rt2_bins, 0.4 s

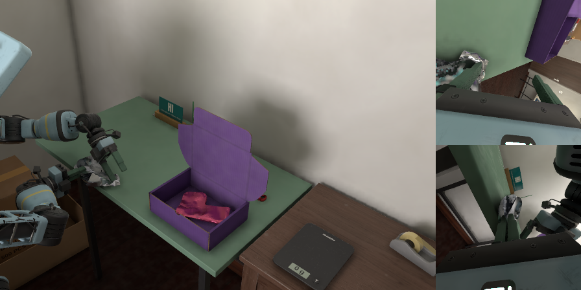R 481 232 15, 94 33 -5, 6 -3 100, 2. L 578 100 64, 22 -72 -66, 19 -63 76, 110. Base. Camera 279 -1079 1000, 42 71 -56, 87 -48 5

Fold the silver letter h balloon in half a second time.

0 128 128 128 128 128 128 246 129 125 125 128 128 128 0 128 128 128
